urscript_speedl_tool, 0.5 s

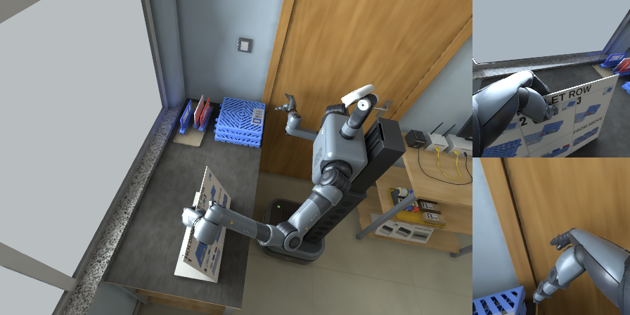R 389 1020 1264, -49 50 71, 60 -40 69, 96, tips 17 -13 122, 29 106 123, 6 107 125, -18 107 121. L -72 949 446, 29 76 59, 96 -19 -22, 0, tips 17 -38 123, 24 -53 125, 6 -50 123, -13 -47 121. Base. Camera 1996, 7 79 61, 100 -8 0

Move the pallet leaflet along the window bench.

speedl(in_tool([0.000, 0.000, 0.000, 0.00, 0.00, 0.00]), a=5) # right
rq_move(0) # right
set_thumb([0.000, 0.000, 0.000]) # right
set_index([0.000, 0.000, 0.000]) # right
set_middle([0.000, 0.000, 0.000]) # right
set_ring([0.000, 0.000, 0.000]) # right
speedl(in_tool([0.009, 0.059, -0.059, 0.14, 0.03, -0.17]), a=5) # left
rq_move(255) # left
set_thumb([0.000, 0.000, 0.000]) # left
set_index([0.002, -0.002, 0.001]) # left
set_middle([0.000, 0.000, 0.000]) # left
set_ring([0.003, 0.010, -0.007]) # left
set_base([0.000, 0.000, 0.000])
